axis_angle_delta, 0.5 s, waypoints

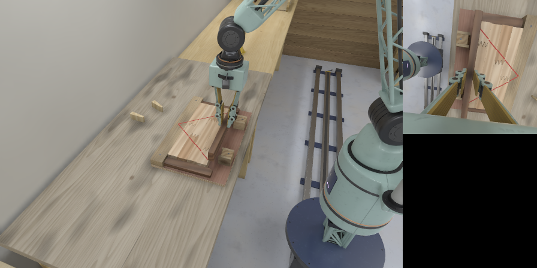R 609 118 118, 0 0 -100, 100 0 0, 21. Base. Camera 412 946 786, 25 -71 -66, -94 -34 0

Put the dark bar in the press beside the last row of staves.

position: -0.2 0.1 -0.9; rotation: 0.49 -0.86 -0.16 0.1; gripper: 0.0
base: 0.0 0.0 0.0
